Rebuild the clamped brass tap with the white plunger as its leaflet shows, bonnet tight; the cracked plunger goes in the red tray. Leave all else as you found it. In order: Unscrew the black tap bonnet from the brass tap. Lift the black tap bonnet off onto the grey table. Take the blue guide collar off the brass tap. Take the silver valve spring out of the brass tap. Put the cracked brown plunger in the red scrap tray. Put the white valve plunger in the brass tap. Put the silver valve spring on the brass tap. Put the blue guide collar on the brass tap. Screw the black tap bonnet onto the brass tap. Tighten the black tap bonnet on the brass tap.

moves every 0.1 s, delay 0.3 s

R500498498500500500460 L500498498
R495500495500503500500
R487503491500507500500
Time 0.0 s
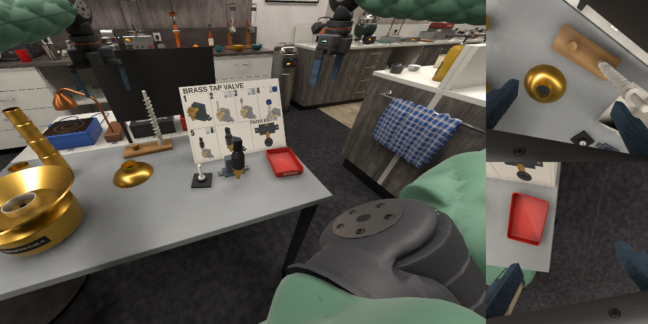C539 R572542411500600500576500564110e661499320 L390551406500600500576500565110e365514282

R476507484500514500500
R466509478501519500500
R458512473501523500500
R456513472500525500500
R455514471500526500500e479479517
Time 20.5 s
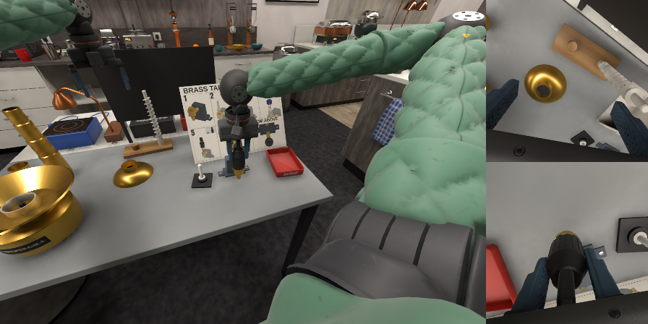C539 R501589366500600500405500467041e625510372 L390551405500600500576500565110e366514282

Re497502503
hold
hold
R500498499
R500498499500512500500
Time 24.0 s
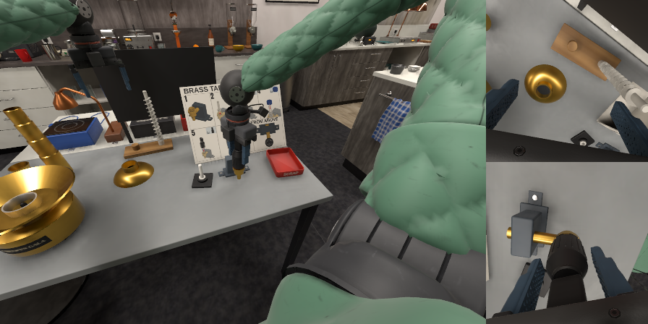C539 R501589366500600500567500426056e609469356 L391551406500600500576500565110e366514282

R500498498500500500460
R500498498500500500490
R500498498500496500490
R500498498500477500490
R500498498500456500500
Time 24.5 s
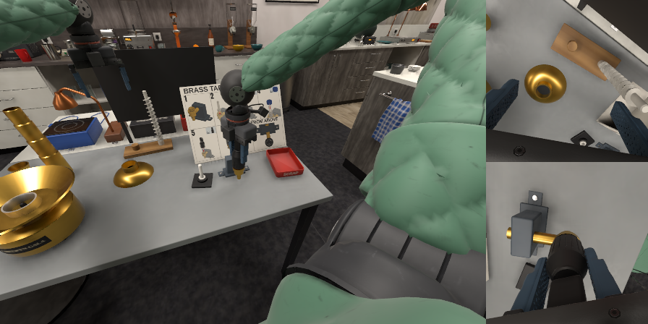C539 R501589366500600500567500426042e609469356 L391551406500600500576500565110e366514282

R500498499500443500500
R500498499500440500500
R500498499500441500500
R500498499500442500500
R500498499500442500500
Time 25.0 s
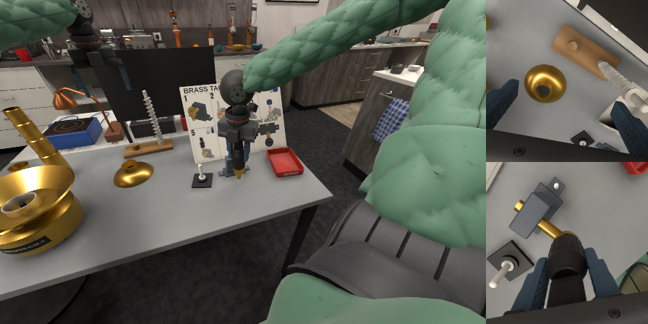C539 R501589366500600500598500479042e614477360 L391551406500600500576500565110e366514282

R499498499500441500500
R499498498500441500500
R499498498500441500500
R499498498500441500500e503522511
R499497498500441500500
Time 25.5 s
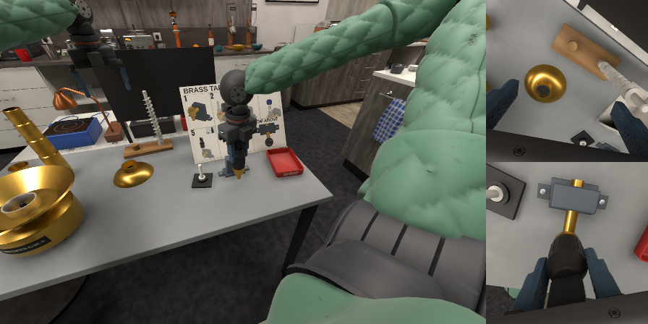C539 R501589366500600500567500574042e620491365 L390551406500600500576500565110e366514282

R499497498500442500500
R499497498500441500500
R499497498500441500500
R499497498499442500500e500515508
R499497498499441500500
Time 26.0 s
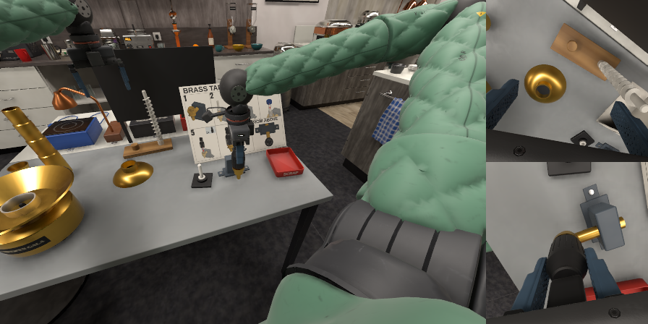C539 R501589366500600500469500595042e622500369 L390550405500600500576500565110e366514282

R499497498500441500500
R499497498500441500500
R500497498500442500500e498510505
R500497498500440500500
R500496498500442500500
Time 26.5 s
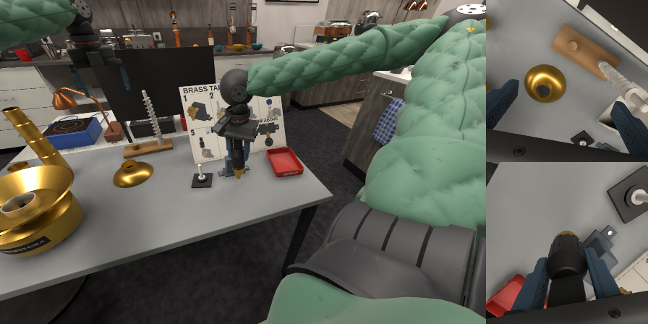C539 R501589366500600500402500522042e624507371 L390551405500600500576500565110e366514282

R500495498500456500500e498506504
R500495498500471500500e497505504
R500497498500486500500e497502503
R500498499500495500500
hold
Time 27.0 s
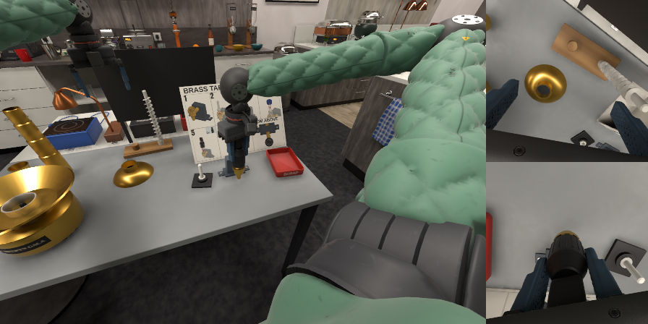C539 R501588366500600500423500436043e625512372 L390550406500600500576500565110e366514282

hold
R500488498500509500500
R500477498500520500500
R499466499500530500500
R498461498500535499500e497482495
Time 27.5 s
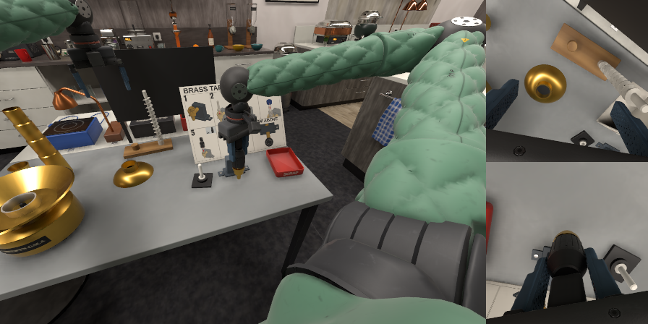C539 R501588366500600500428500431042e625512373 L390551406500600500576500565110e366514282

R492461497500537499500
R483466495500539500500
R467478491500544500500
R453489488500550500500
R445496486500552500500
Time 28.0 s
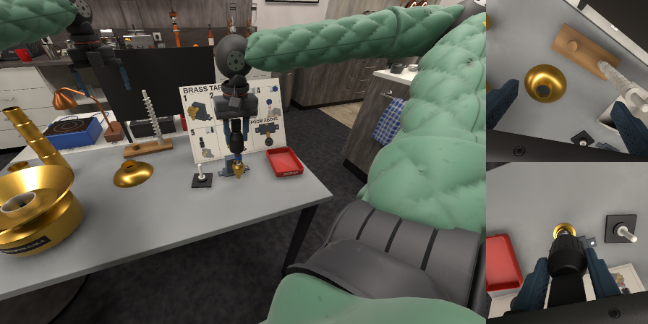C539 R499571365500600500402500481042e625504369 L390550406500600500576500565110e366514282

R443498485500554500500
R444499484500554501500
R445499485500553501500
R449502486500550501500
R453506488500547501500e431474492
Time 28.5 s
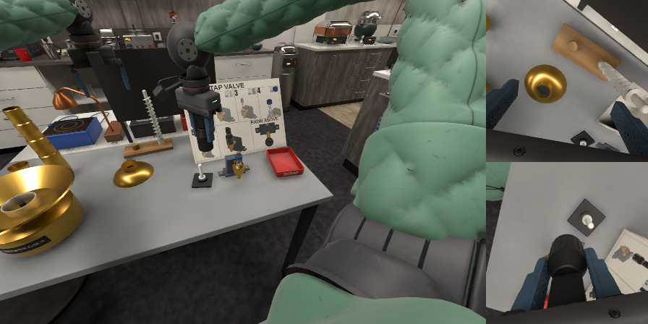C539 R474567359501600500424501565042e597473366 L390551406500600500576500565110e366514282

R459516490501546501500e443499511
R468527491500545500500e455523531
R477538494500546501500e463537539
R487545496500547501500e470538537
R494550497500548501500e474538533
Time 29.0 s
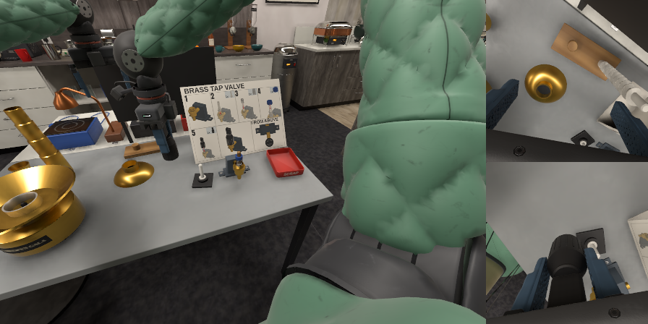C539 R451572354500600501500499600042e564455361 L391550406500600500576500565110e367514283

R499551497500549501500e476537530
R500549498500548500500e478537527
R500543498500543500500e480534524
R500533499500532500500e485529519
R501521499501518500500e490525516
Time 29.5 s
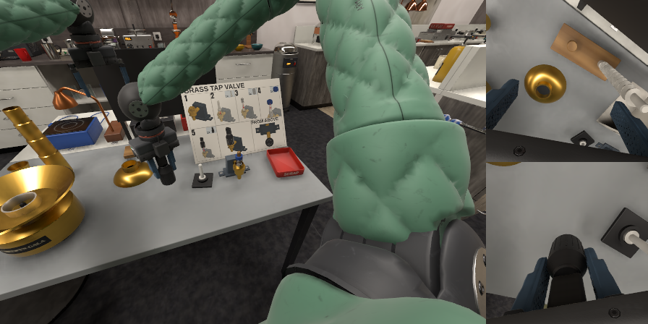C539 R446596352500600500575500566042e550471375 L391551406500600500576500565110e367514282

R501514498e494523514
R500506498500501501500e497516510
Re497512507
hold
R500504499500500500500
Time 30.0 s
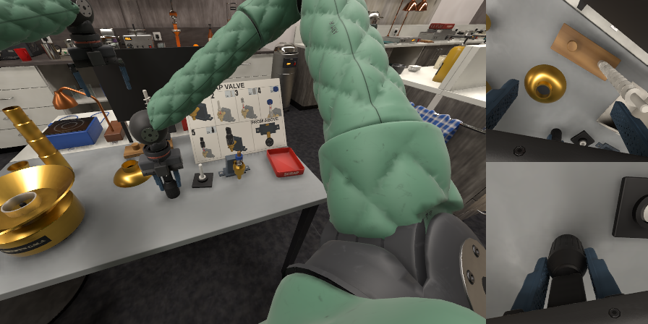C539 R446609352500600500595500533042e545482383 L391550406500600500576500565110e367514282

R500499499
hold
hold
R500499499
R500498499
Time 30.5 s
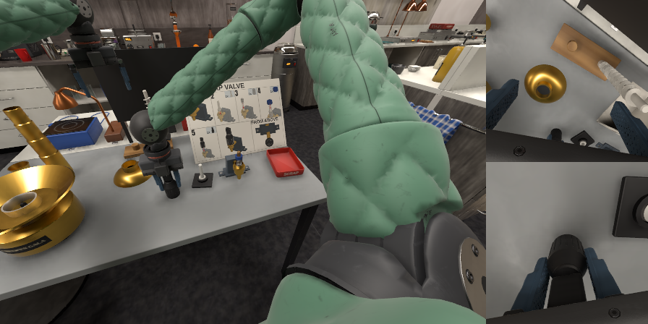C539 R446609352500600500595500532042e545484384 L391551406500600500576500565110e367514282

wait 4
R500499498500500500522
hold
hold
R500498499
R500494499e501509505
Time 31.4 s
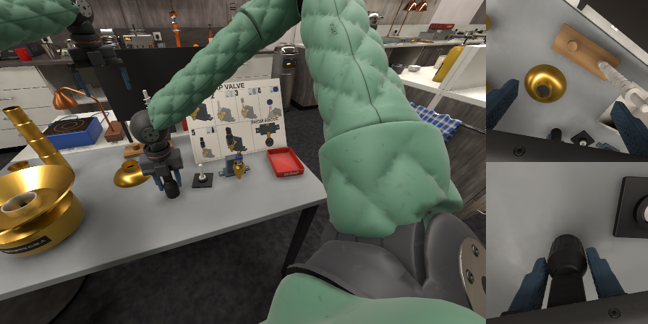C539 R446609352500600500595500532057e546483384 L391550406500600500576500565110e367514282

R500488499e508515509
R501478499e513514508
R500466499e514503502
R500456498e515494496
R500453498e514490493
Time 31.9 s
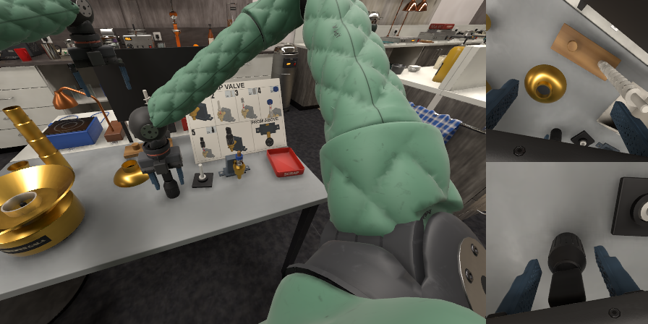C539 R446606352500600500595500532064e548485385 L391550406500600500576500565110e367514282

R504454499e517491493
R510457502e522493494
R522463505500500500480e532498495
R535471508e544505497
R545482509e551513498
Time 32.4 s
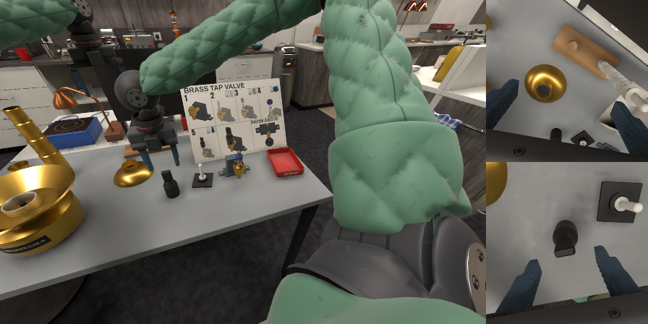C539 R447585352500600500595500532064e558481382 L391550406500600500576500565110e367514282

R551491511e555520498
R552497511e556526498
R553499511e558530496
R553499511e557534494
R553499511e557538492
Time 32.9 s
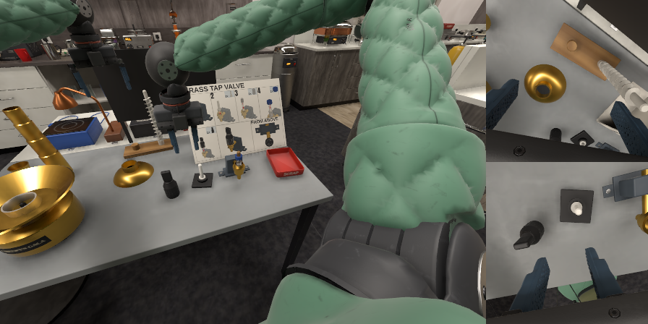C539 R467575358499600500595501532044e583483379 L391550406500600500576500565110e367514282

R552502511e555544491
R549509511e550549491
R538518508e536544494
R519526504e514527501
R505527500e498510505
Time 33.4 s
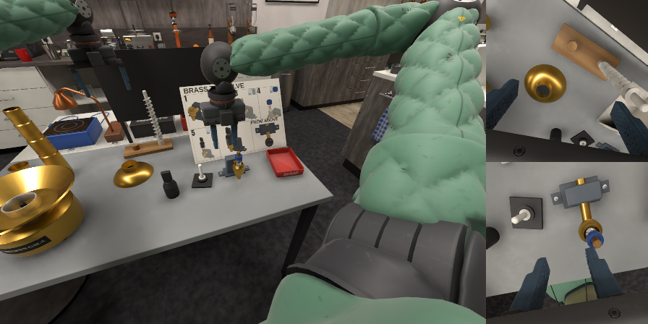C539 R494576364499600500595501532044e616502374 L391550406500600500576500565110e366514282

R500521499e492505506
R500512498
hold
hold
hold
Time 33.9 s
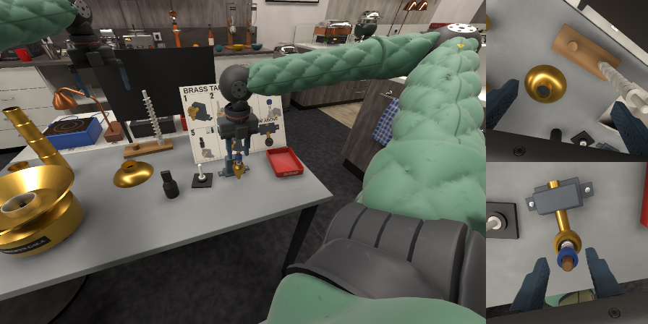C539 R501588366500600500595500532044e626515373 L390551406500600500576500565110e366514282

hold
hold
hold
R500499499
hold
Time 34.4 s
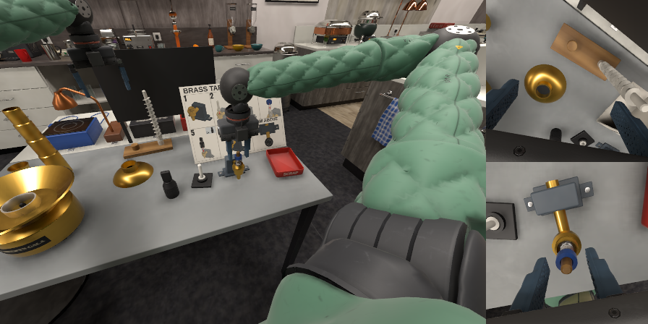C539 R501588366500600500595500532044e626516374 L390551406500600500576500565110e366514282

hold
hold
R499498499500500500474
hold
hold
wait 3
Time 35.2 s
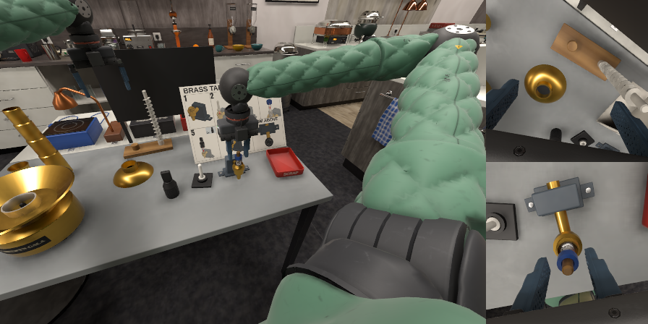C539 R501588366500600500595500532031e625516374 L390551406500600500576500565110e366514282

R500493499500500500494
R500484499
R499474497
R498466496
R490468489e486479501
R478476479e470466505
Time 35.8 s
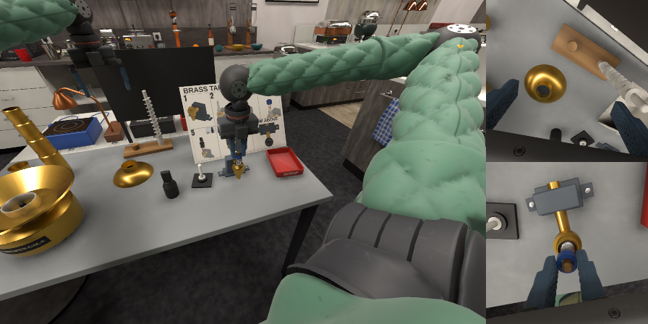C539 R501586366500600500595501532023e626515373 L390551406500600500576500565110e366514282

R467488470e456457509
R461495464500500500500e448456510
R459498462e442459510
R460499461e440462508
R460502462e438467507
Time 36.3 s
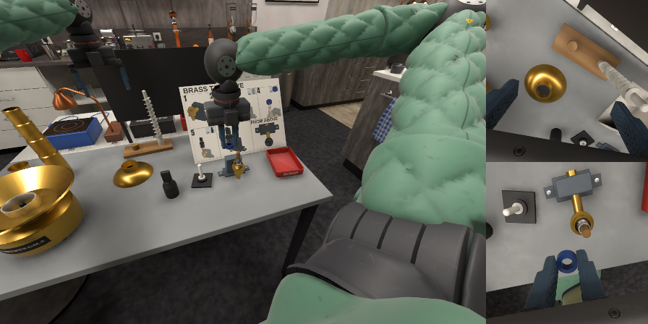C539 R493573359500600500595500532023e616501373 L390551406500600500576500565110e366514282

R462510462e436473507
R466522467e437483509
R473535474e441494512
R484546484e452508516
R493552492e460516518
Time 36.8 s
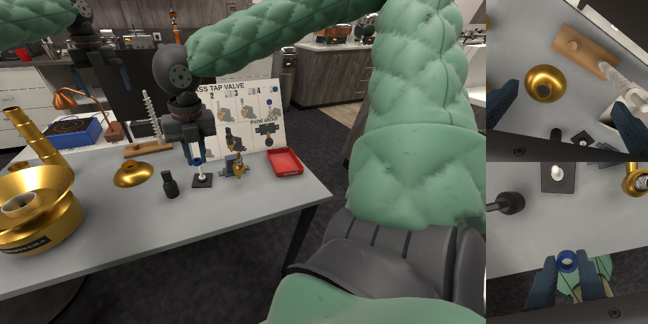C539 R473575340501600500595499532023e586480376 L391551406500600500576500565110e366514282

R498554497e465521519
R501553498e468523518
R501545498e472522515
R500535498e477520512
R500525499e483516510
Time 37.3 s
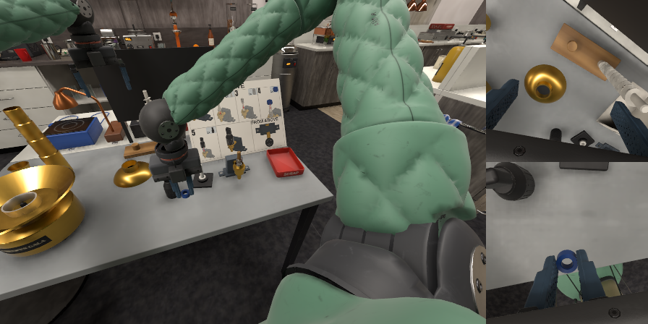C539 R465598333500600500595500532023e563481382 L391551406500600500576500565110e367514282

R500516499e488512508
R500509499e492510506
hold
hold
hold
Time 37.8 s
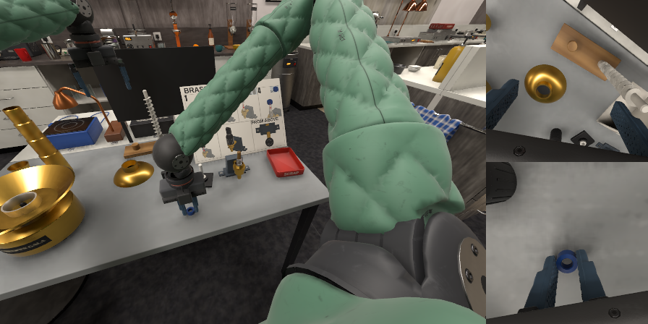C539 R465616333500600500595500532023e553488386 L391551406500600500576500565110e367514282

R500499499500500500521
hold
hold
hold
hold
hold
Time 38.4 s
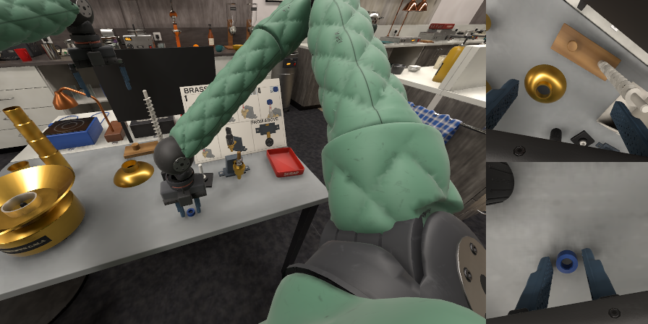C539 R465617333500600500595500532044e552489387 L391551406500600500576500565110e367514282

R500493498
R500484498
R500472499
R500462499e520489492
R500454499e523488490
R500452499e523488490
R500452500e524489490
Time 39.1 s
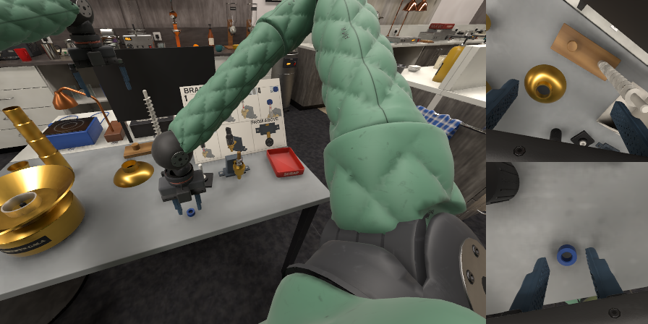C539 R465611332500600500595500532044e555486385 L391551406500600500576500565110e367514282

R503454502e525492490
R509457507500500499496e532498492
R517461515e541506495
R527469523e551516497
R535480530e558526499
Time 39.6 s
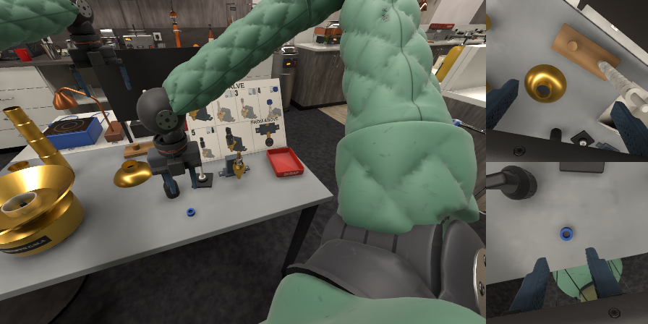C539 R466588333500600500595500532044e570478379 L391551406500600500576500565110e367514282

R540490535e560535499
R541496537e558540498
R540499536e554543498
R541500536
R538508533
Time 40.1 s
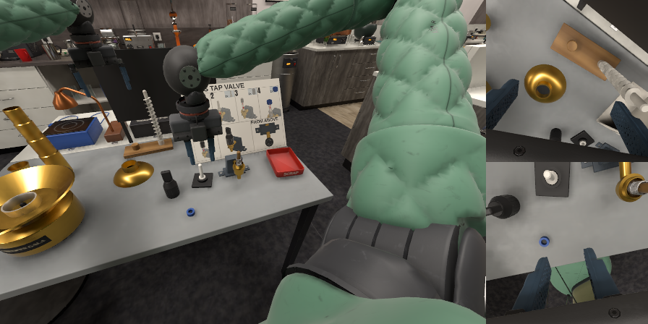C539 R480575346500600499595500532040e598487376 L391550406500600500576500565110e366514282

R530522527
R519533517
R508537507e503521507
R502532500
R500523498501500500500
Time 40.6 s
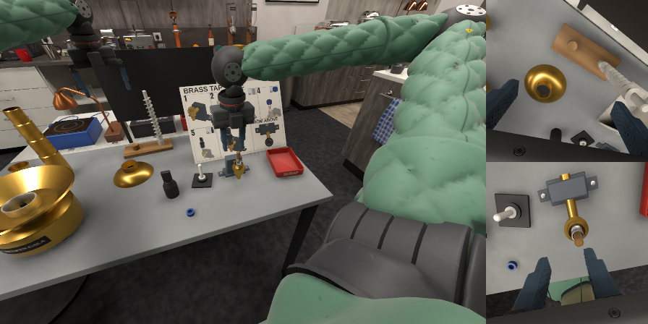C539 R499579364500600499595501532040e623509373 L390550406500600500576500565110e366514282

R500512498
hold
R500499499
hold
hold
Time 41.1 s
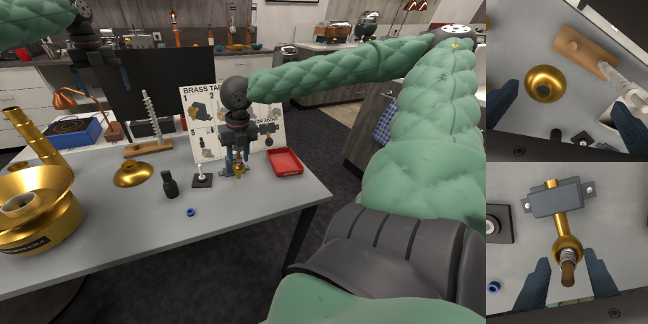C539 R501593366500600500595500532040e625516374 L390551406500600500576500565110e366514282

R500499499500500500473
hold
hold
hold
hold
R500498498500500500495
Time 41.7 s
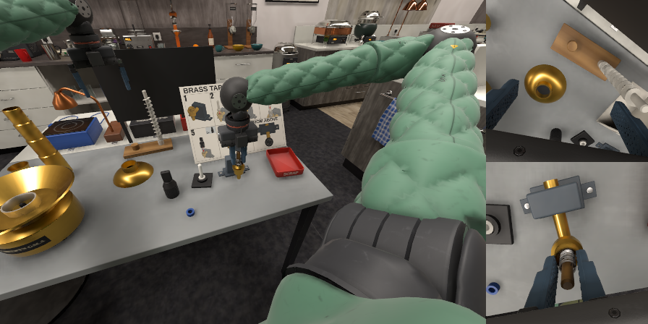C539 R501594366500600500595500532018e624516374 L390551406500600500576500565110e366514282

R500493498
R500483499
R500472499
R500464499e500492497
R498460497e498489497
R496460496e493485498
R486467490
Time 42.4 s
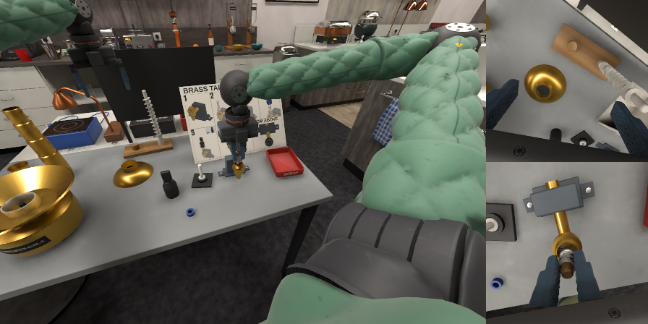C539 R501588366500600500595500532018e625514373 L390551406500600500576500565110e366514282

R473477481
R461491473
R455502469e442457512
R460517472e444472515
R469533478e448486517
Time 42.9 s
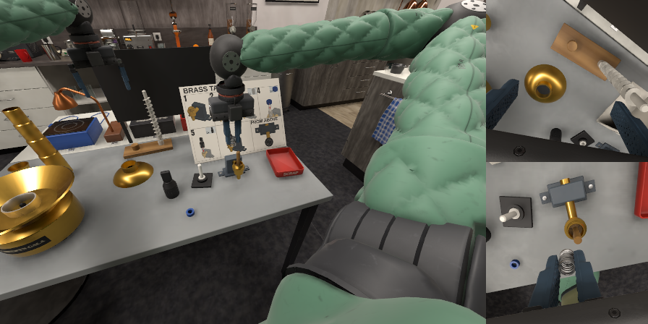C539 R495571362500600500595500532018e620503372 L390550406500600500576500565110e365514282

R482546486e458500518
R492552493e469512519
R498555497e474518520
R500555498e475520520
R500548498e477518517
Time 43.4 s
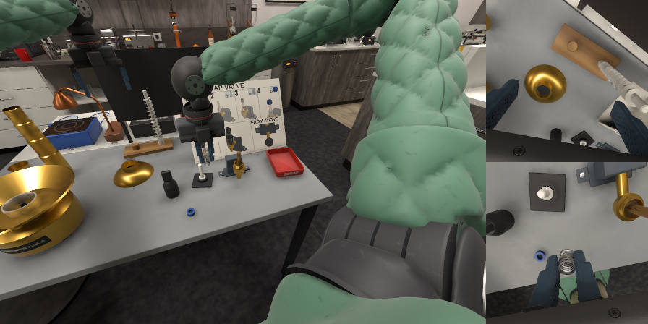C539 R478583351501600500595499532018e594488378 L391551406500600500576500565110e367514282

R500537498e482517514
R500525498
R501517498
R501509499
R500503499
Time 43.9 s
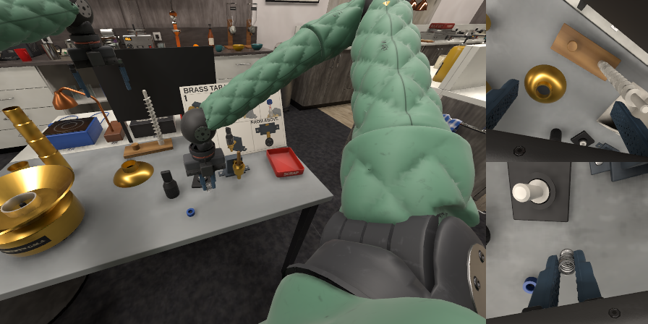C539 R477609350500600500595500532018e583495386 L391551406500600500576500565110e366514282

hold
hold
R500498499500500500522
hold
hold
hold
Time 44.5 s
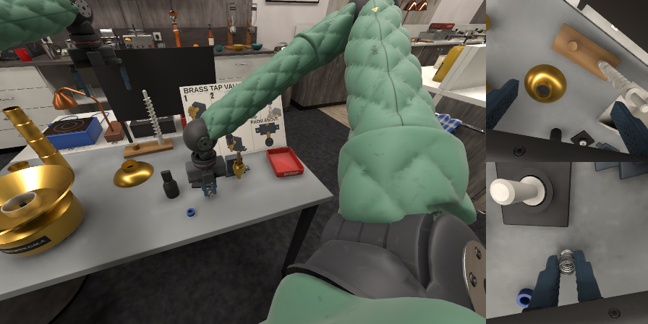C539 R478614350500600500595500532018e581497387 L391550406500600500576500565110e366514282

hold
hold
R500494499
R500485499
R500473499
R500463498e512491492
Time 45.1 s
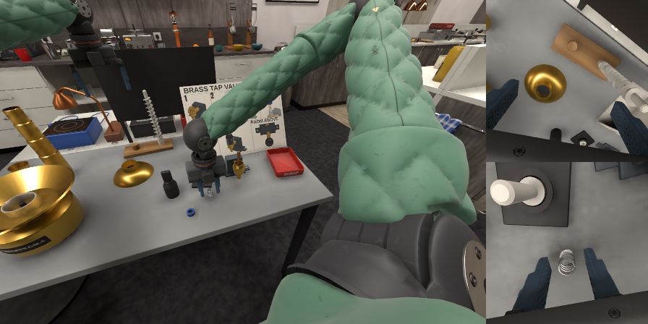C539 R478614350500600500595500532040e581497387 L391551406500600500576500565110e366514282

R500457498e513490490
R499454499e514490490
R501454500e516491489
R504456502e518494490
R511459507500500500496e526501490
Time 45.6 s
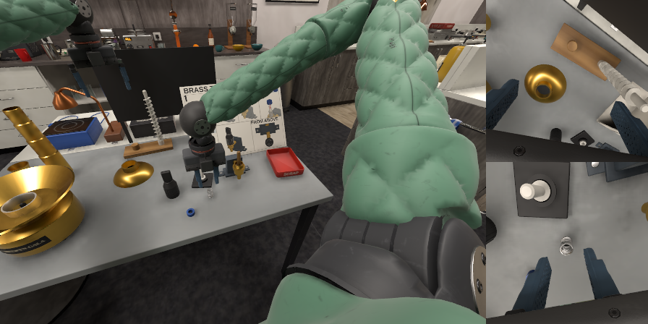C539 R478600350500600500595500532040e587493383 L391550406500600500576500565110e366514282

R521462513e535510489
R531472519e544522490
R539484524e549534491
R541499526e546542493
R538514525e539547496
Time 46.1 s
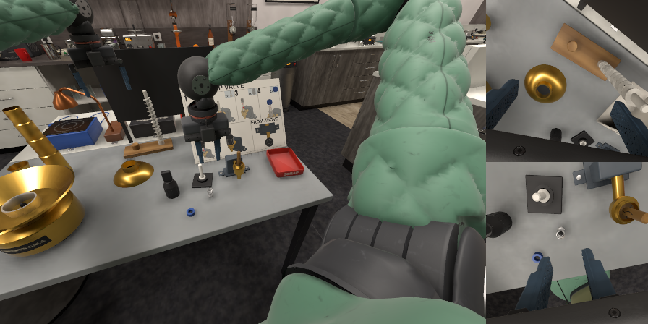C539 R482579353499600500595501532036e602491376 L391551406500600500576500565110e367514282

R527524518501500499500e525539500
R513529508
R503528501
R500521498
R500512498
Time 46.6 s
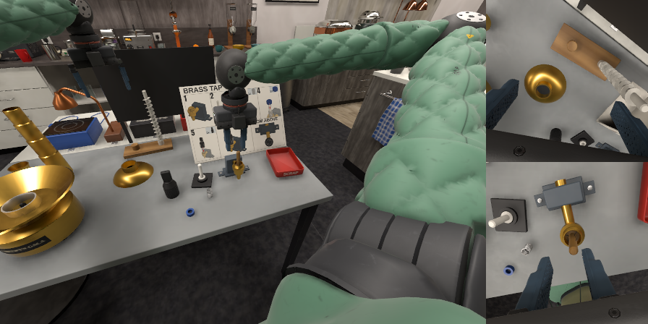C539 R500580365499600499595501532036e625512372 L390550406500600500576500565110e366514282

hold
hold
hold
hold
R499499499500500500464
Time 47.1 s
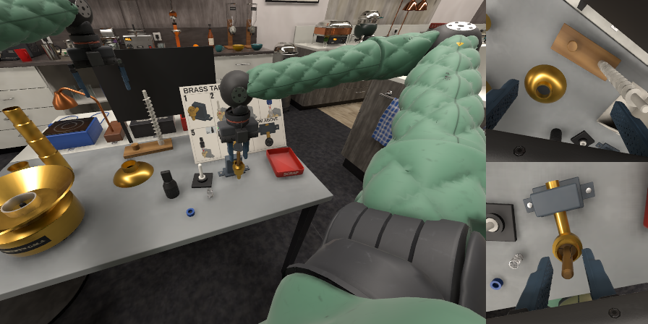C539 R501590366500600500595500532036e625514373 L390551406500600500576500565110e366514282

hold
hold
hold
hold
R500498498
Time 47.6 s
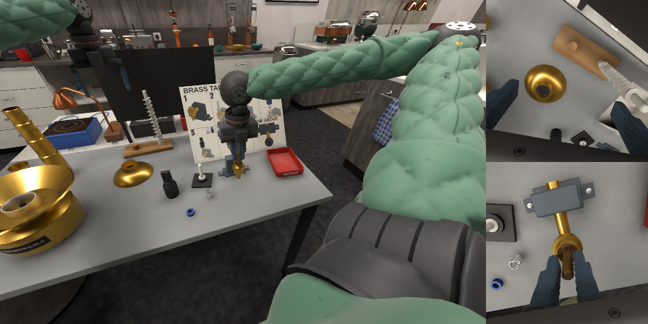C539 R501590366500600500595500532011e625514374 L390551406500600500576500565110e366514282

R500493498
R500483498
R503472500
R507465502e506502495
R518469509
R532481518
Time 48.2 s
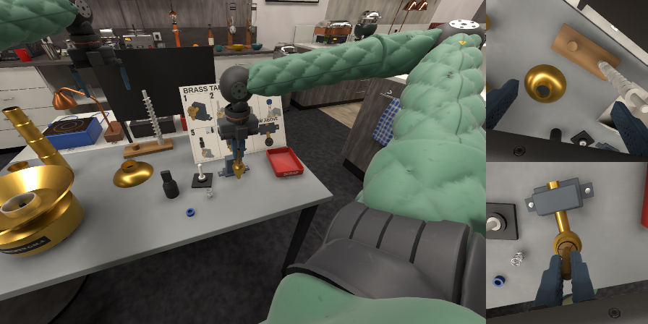C539 R501586366500600500595500532010e625514373 L390551406500600500576500565110e366514282

R545492526
R550497528
R550499528
R549500527
R548507526e516571481
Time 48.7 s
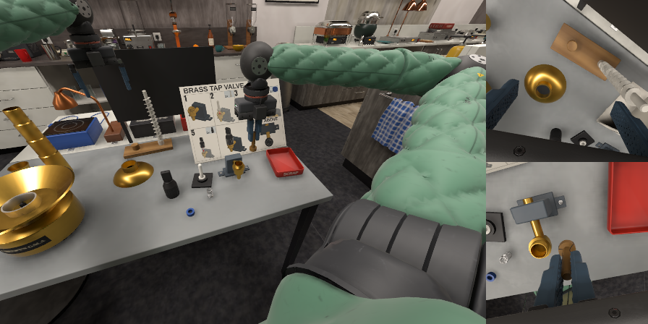C539 R516576375499600500595501532010e639529367 L391550406500600500576500565110e366514282

R545517525e512566479
R538529521
R525540513
R514541506e506528483
R505533501e507508488
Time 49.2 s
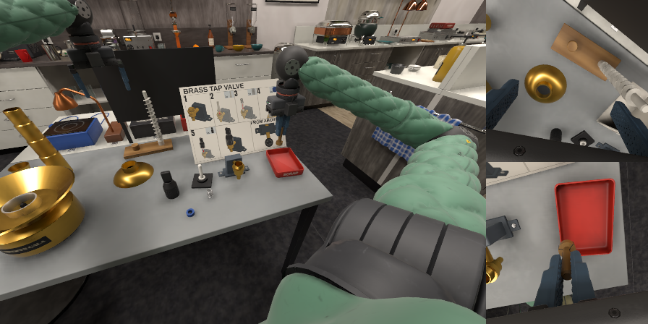C539 R539581389499600499595501532010e651570357 L390551406500600500576500565110e365514282

R501519499e506494494
hold
R500500499
hold
hold
